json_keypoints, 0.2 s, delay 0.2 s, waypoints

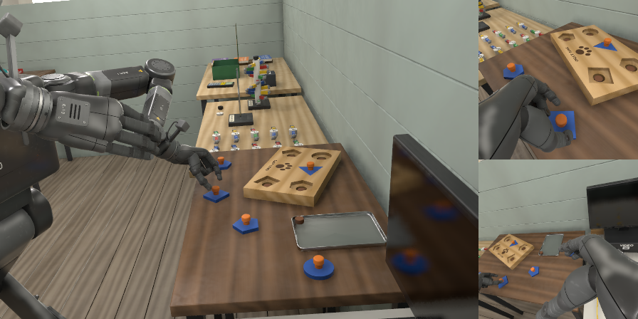R 460 -100 1174, -24 74 -63, 96 29 -2, 96, tips 15 -12 123, 21 106 124, 4 106 125, -13 107 122, -28 104 102. L 388 356 873, 53 -5 -84, -9 -100 0, 29, tips 15 -17 125, 15 -77 125, 6 -43 74, -10 -40 66, -22 -39 59. Camera 878 -621 1377, -36 85 -38, 93 35 -8
{"right": {"points": [488.5, -188.6, 1250.2, 404.6, -117.1, 1175.3, 515.6, -83.5, 1172.9], "thumb": [14.9, -12.0, 123.1], "index": [21.1, 105.6, 124.2], "middle": [3.9, 106.3, 125.3], "ring": [-12.6, 106.7, 121.6], "little": [-28.1, 104.4, 102.2]}, "left": {"points": [323.3, 361.8, 974.3, 385.4, 332.1, 873.0, 389.6, 380.5, 873.1], "thumb": [14.9, -16.6, 124.5], "index": [15.4, -77.1, 125.5], "middle": [6.0, -43.3, 74.2], "ring": [-10.1, -40.1, 66.0], "little": [-21.6, -39.1, 59.2]}}

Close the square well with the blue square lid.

{"right": {"points": [488.8, -188.8, 1250.5, 404.8, -117.4, 1175.6, 515.9, -83.9, 1172.9]}, "left": {"points": [323.2, 366.0, 951.6, 386.1, 345.7, 850.3, 388.6, 375.3, 850.3], "thumb": [15.0, -30.4, 124.6], "index": [15.4, -63.3, 125.5], "middle": [6.0, -43.4, 74.3], "ring": [-10.2, -40.3, 65.5], "little": [-21.3, -39.1, 58.6]}}
